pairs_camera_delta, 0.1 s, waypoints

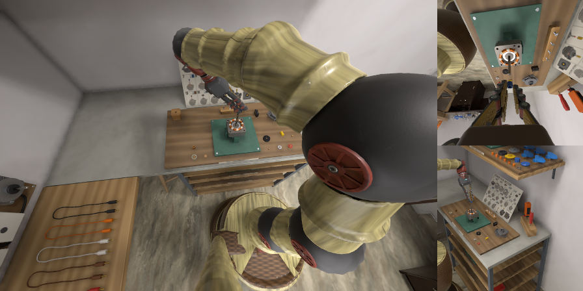R 86 -157 581, 60 36 72, -5 -88 48, 13. Camera 677, 0 -47 -88

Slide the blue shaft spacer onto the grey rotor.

position x=-7 y=+5 z=+9 rotation rx=+0.0 ry=-0.4 rz=+0.3 grip=-4
